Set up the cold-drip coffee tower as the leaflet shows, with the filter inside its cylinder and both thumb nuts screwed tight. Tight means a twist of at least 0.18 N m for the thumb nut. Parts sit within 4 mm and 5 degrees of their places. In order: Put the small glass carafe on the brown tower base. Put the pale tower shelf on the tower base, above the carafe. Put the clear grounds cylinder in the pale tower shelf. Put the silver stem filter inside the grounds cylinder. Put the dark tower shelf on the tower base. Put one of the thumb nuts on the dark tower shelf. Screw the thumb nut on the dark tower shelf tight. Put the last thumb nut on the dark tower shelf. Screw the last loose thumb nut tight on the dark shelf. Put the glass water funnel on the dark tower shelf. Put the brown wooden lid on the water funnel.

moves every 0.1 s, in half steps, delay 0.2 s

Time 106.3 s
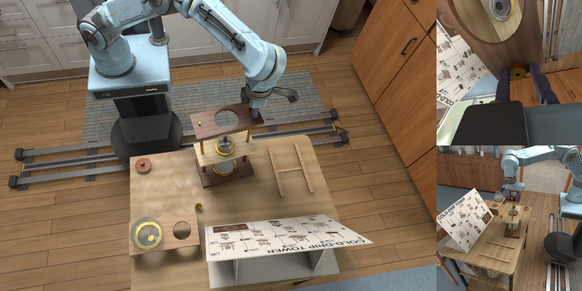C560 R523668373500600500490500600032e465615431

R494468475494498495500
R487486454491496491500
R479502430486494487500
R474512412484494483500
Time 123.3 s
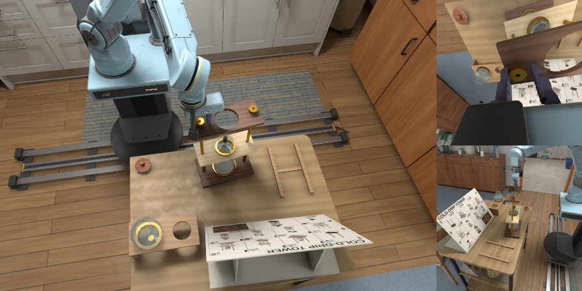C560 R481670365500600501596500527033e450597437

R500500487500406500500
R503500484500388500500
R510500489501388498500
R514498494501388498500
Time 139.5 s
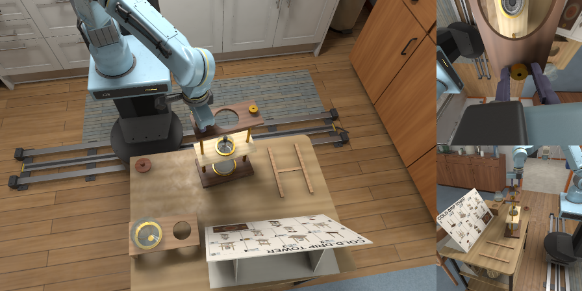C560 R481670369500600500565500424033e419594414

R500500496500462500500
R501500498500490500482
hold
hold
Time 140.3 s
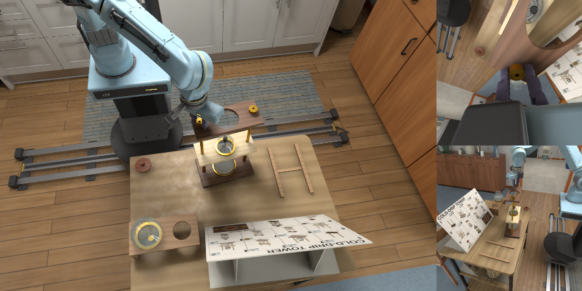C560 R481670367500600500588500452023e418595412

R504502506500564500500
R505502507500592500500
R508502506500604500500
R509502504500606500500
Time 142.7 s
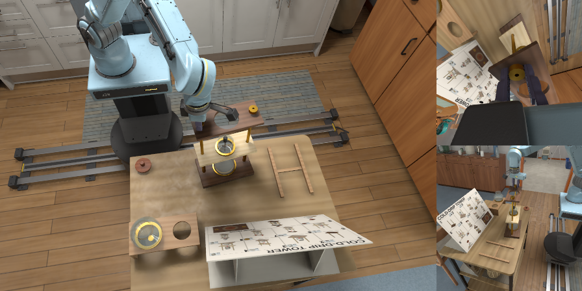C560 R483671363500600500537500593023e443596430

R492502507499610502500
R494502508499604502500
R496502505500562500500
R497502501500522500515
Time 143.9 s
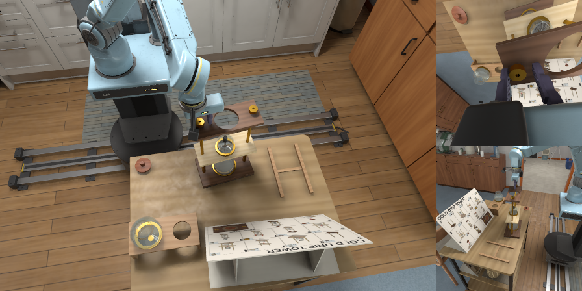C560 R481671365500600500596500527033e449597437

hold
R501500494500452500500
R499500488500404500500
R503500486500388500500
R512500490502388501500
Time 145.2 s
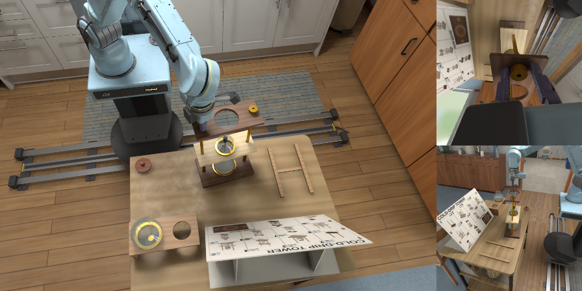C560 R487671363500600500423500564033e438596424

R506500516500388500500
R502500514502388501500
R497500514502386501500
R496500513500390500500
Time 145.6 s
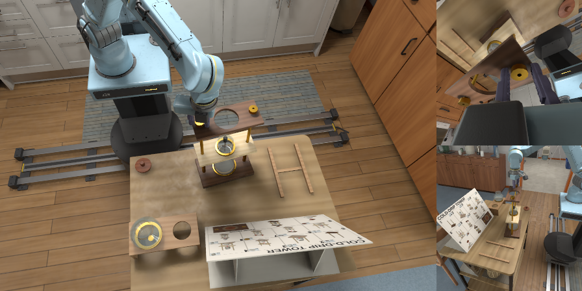C560 R488671366499600500401500483033e434595422

R492498512501390498500
R490500511501392498500
R488500510500392500500
R488500507500394500500
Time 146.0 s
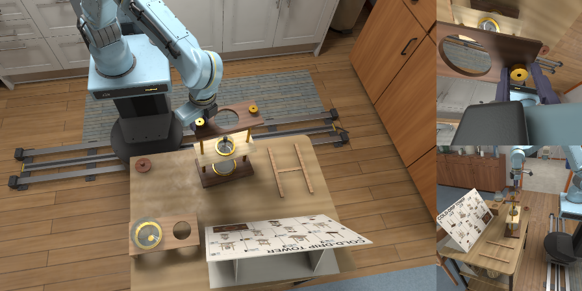C560 R486671369500600500446500416033e429594420

R487500500500396500500
R487500494500398500500
R491500496500424500500
R495500497501464498482
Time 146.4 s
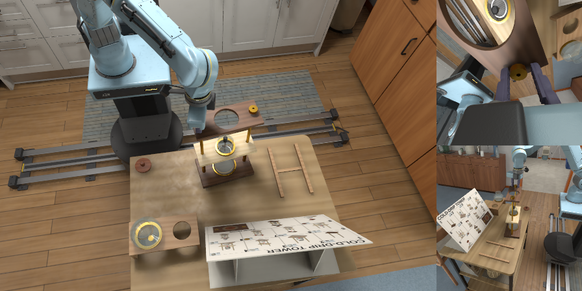C560 R483671369499600500512500401033e423594417

R498500499
hold
hold
hold
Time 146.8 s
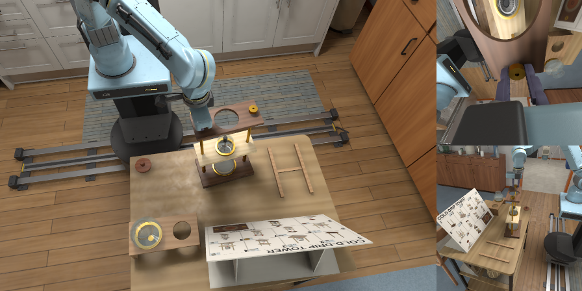C560 R483671368500600500528500404024e422594416

R504500502500530500500
R508500502499572502500
R511500501499598502500
R512500497500608500500
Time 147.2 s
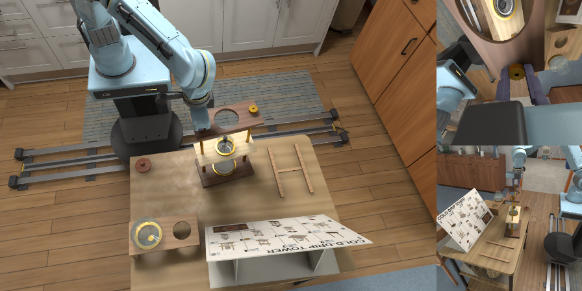C560 R484671369500600500493500400023e424594417

R512502495500608500500
R511502492499608502500
R509502491499608502500
R508502488499610502500
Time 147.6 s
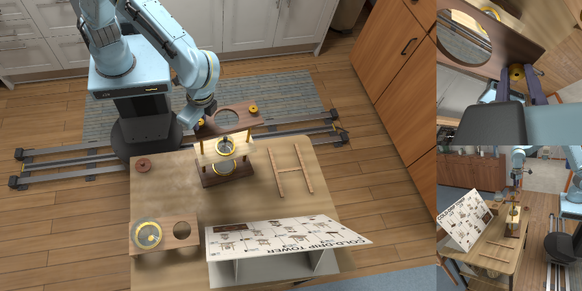C560 R486671368500600500429500429023e429594420

R504502487499610502500
R503502486499614502500
R500502487499612502500
R495502487499610502500
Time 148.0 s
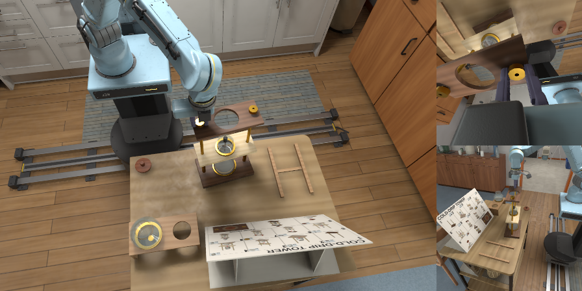C560 R487671365500600500401500517023e435595423

R493502488499612502500
R490502488499612502500
R489502490499612502500
R487502494499614502500e513502511
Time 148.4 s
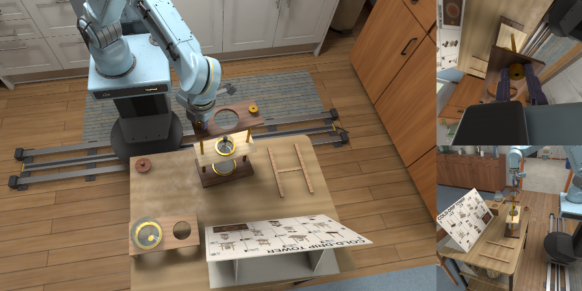C560 R486671363500600500448500585023e439596426

R487502496500612500500e512500512
R486502497500612500500
R488502501499594502500
R493502501499550502500
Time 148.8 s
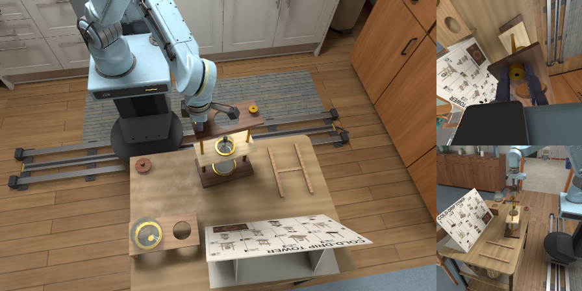C560 R483671363500600500528500596023e443596429

R496502500
R496502498500504500500
R496502498500504500500
hold
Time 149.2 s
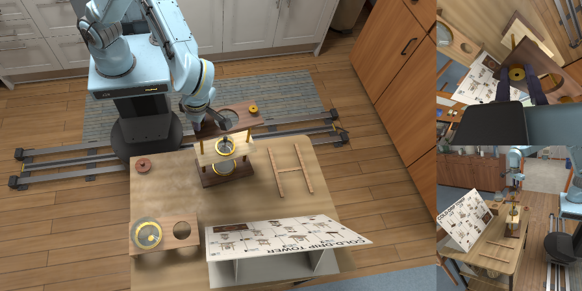C560 R483671363500600500540500591023e444596430

R498502499500502500514
R498502499500502500509
hold
hold
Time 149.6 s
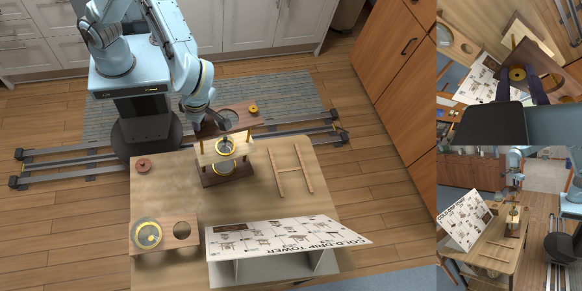C560 R482671363500600500542500591033e444596430

hold
hold
R499486497
R496470494
R496456494498496499500
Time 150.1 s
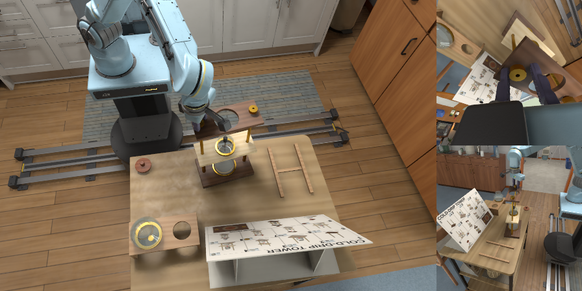C560 R482669362500600500542500591032e444596431

R496448494496492498500
R487452480488478497500
R475464461479462492539
R467482448477452493500
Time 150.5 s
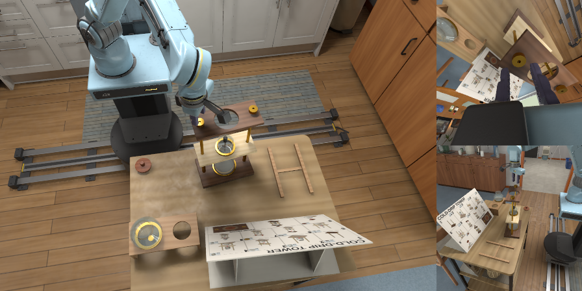C560 R480659359503600494530505595033e440593432

R461494443475448497500
R460510440475442501500
R459524442475442506500
R459540442475440510500
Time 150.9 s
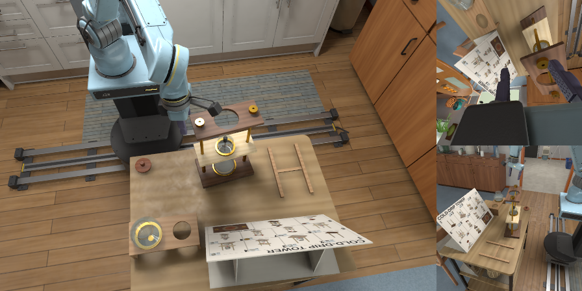C560 R472659346510597478489523597071e432590429

R460550445476438513500
R459558447477436515500
R463564448477436520500
R464568451478436523500
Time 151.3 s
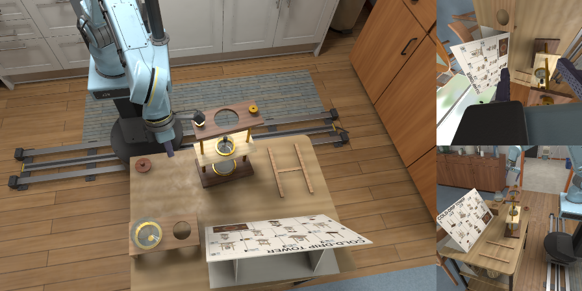C560 R464669335513594467449535579071e427592422

R465572454479436525500
R463572453481436526500
R466572455480436528500
R468574456481434531500
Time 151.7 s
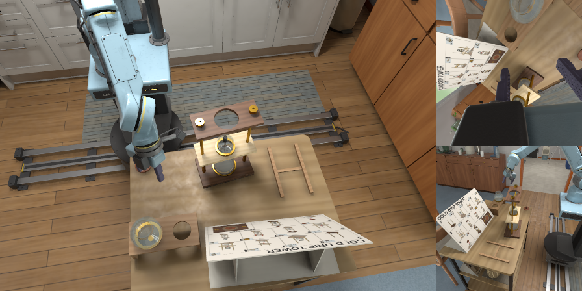C560 R456684325514590459413531539071e422597411

R473570460481436529500
R481566462482440527500
R486562464483446525500
R495548473488460521500
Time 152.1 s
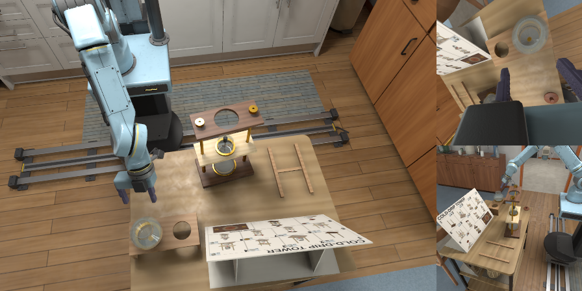C560 R450699316516587454401512490071e416606400

R500532482491474514500
R504514493495486506500
R500504496
hold
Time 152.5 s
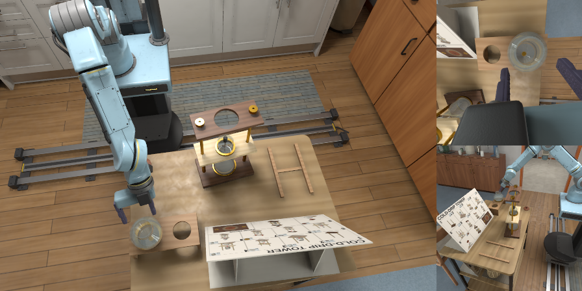C560 R449707311517586451406500467071e416612394

hold
hold
R499512493
R498524486502502501500
R497536479
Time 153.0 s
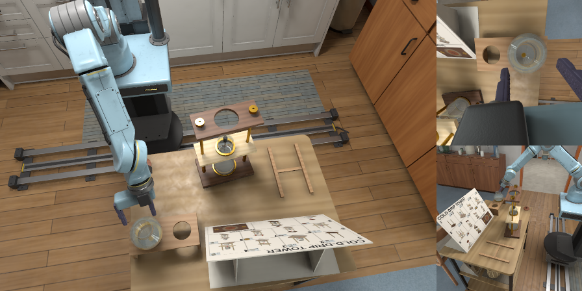C560 R449707311517586451406500467071e416613394

R499538475
R499534479
R499526484
R499516488
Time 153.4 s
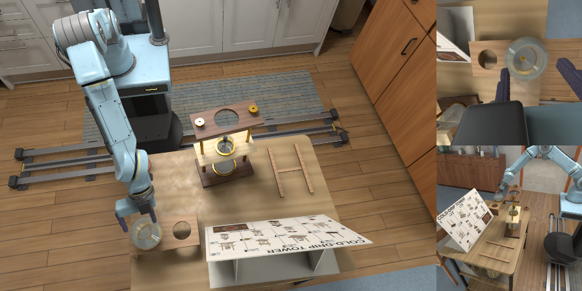C560 R449716306516586452405500468071e416620389

R499510493
R499502497
hold
R500500500500502500474
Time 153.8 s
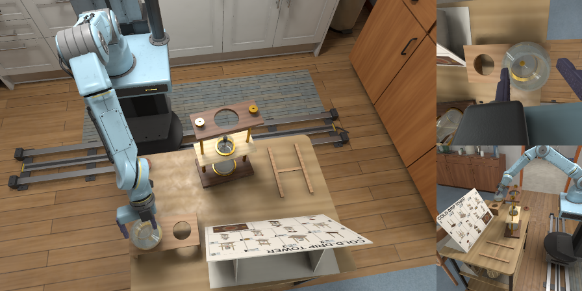C560 R449718304516586452405500468071e416622387

R500500500
hold
hold
hold
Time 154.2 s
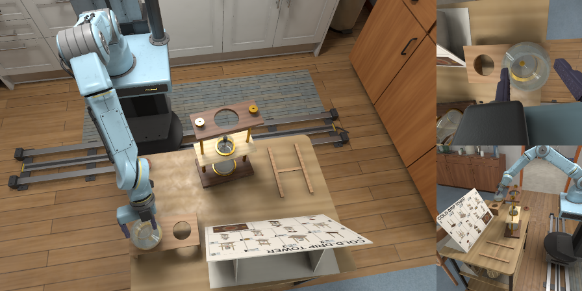C560 R449718304516586452405500468057e417622387

hold
hold
hold
R500486500
R500470500
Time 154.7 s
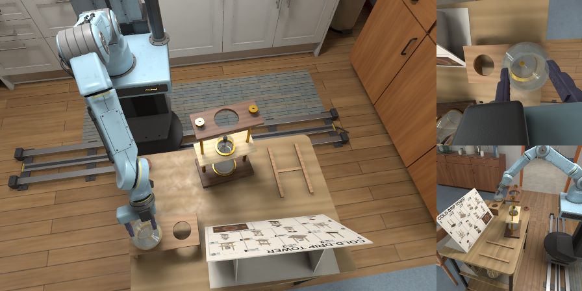C560 R449718304516586452405500469055e417622387

R500462500
R500468500
R498482499
R498492499
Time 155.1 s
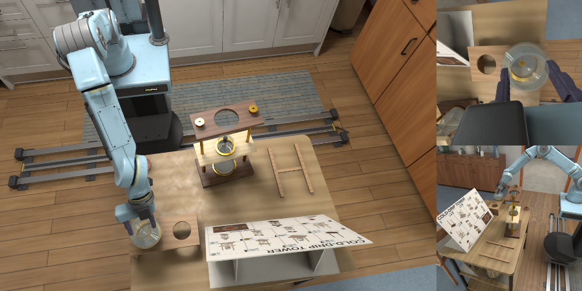C560 R449712304516586452405500469055e415619389

hold
hold
R505480504497496501500
R509458509497492501500
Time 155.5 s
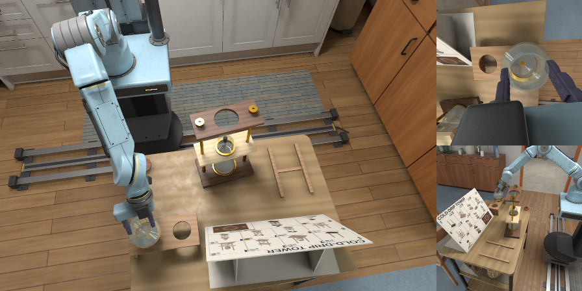C560 R449711304516586452405500468055e415618389

R521434521497490501500
R533420534499488502500
R543416543499488502500
R546414547500488500500
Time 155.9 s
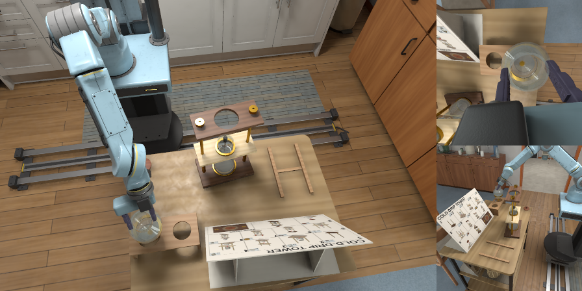C560 R454696310519586452408499461055e414610395

R547418550502488501500e491456540
R551416551502488501500e493460541
R549418551500490500500e501462543
R551418551500490500500e505462545
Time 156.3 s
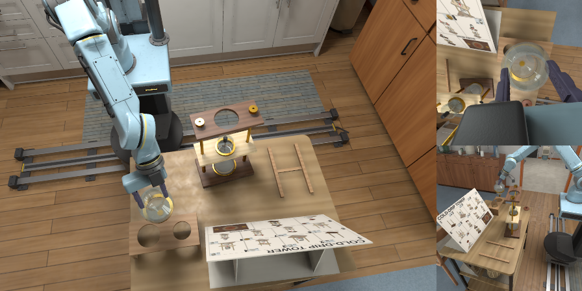C560 R465678321523586455412499453055e413600405

R550420553500490500500e507466546
R552418554500488500500e507468546
R550420553498490499500
R551420556498490499500
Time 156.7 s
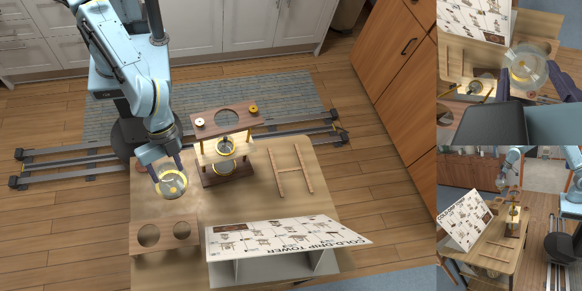C560 R474663331526586456415499447055e414592415

R550424558498490499500
R552424559498490499500
R552428561500490500500
R553432564498488499500
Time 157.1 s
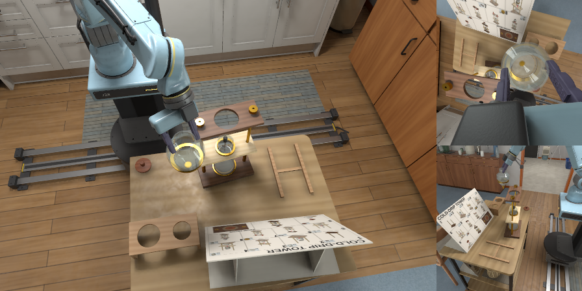C560 R487644345530586458420499440055e416587424

R554438571498488499500
R554450575500488500500
R558468582500486500500
R556484585500486500500
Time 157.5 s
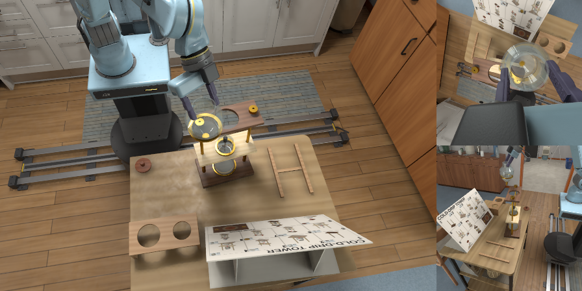C560 R498633359533585460425499434055e418584432

R545506571502488501500
R532524553502490501500
R517540528502494501500
R505548512
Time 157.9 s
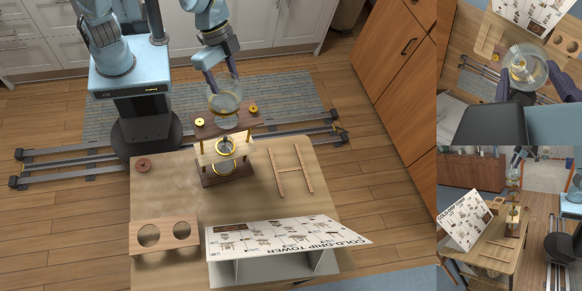C560 R508633374537586464431499428055e421582437

R499548502
R498538499
R497520501
R500506500
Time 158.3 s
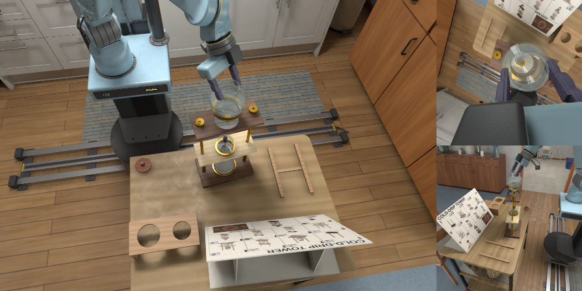C560 R509643376537586465432500427055e422583436

hold
hold
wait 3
R498512499
R496524498
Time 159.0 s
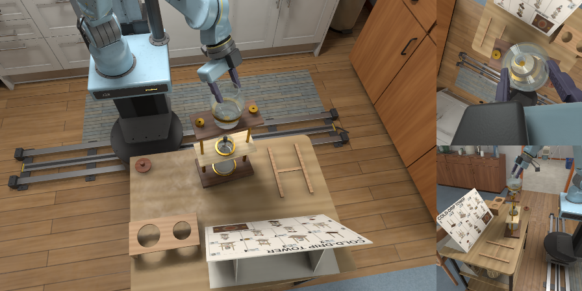C560 R509644376537586465432500427055e422583436

R496530498
R498524499
R500520500
R500516500
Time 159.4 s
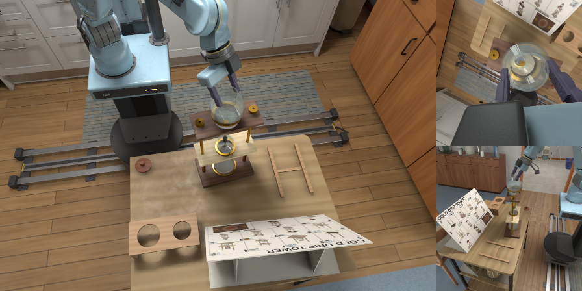C560 R508650375537586465432500427055e423584435

R499512502
R499510502
hold
hold
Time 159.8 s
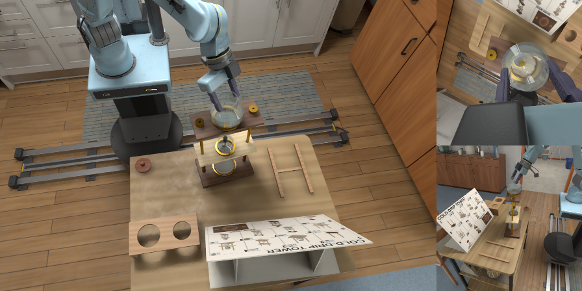C560 R508653375537586465432500427055e423584434

hold
R500502500500500500514
R500502500500500500513
hold
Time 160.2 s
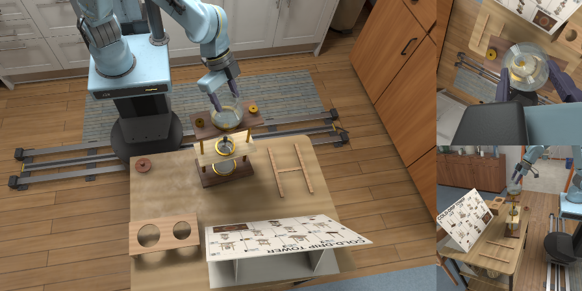C560 R508653375537586465432500427057e423584434

hold
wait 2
R496488507
R493476514
R486464520
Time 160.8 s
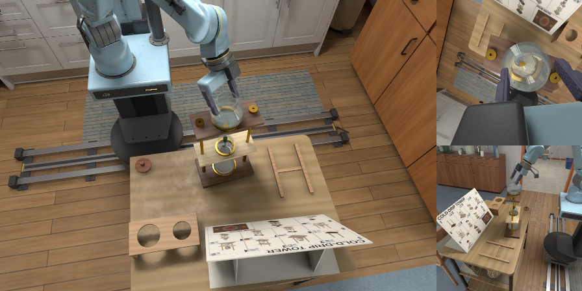C560 R508653375537586465432500427068e423584435

R480462519501502498500
R463472516504506497500
R444494515504510497468
R426518511504512495500
